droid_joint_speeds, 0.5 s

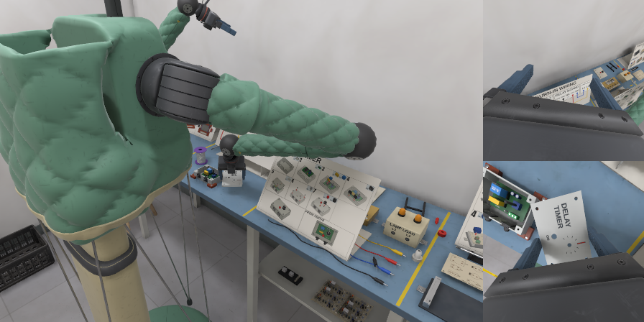R joints 67 30 -111 123 -146 67 67, 507 42 71, 26 22 -94, 65 -76 0, 89. L joints 50 47 -18 128 -118 83 16, 728 244 656, 74 -45 -51, -56 -82 -9, 110. Torso joints 866. Base. Camera -374 -815 840, 65 59 -49, 67 -74 -1

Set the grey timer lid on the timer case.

[0.21, -0.01, -0.16, -0.01, 0.23, -0.34, -0.65, 0.28, -0.01, 0.00, 0.00, 0.00, 0.00, 0.00, 0.00, 0.00, 0.002, 0.000, 0.000, 0.000]
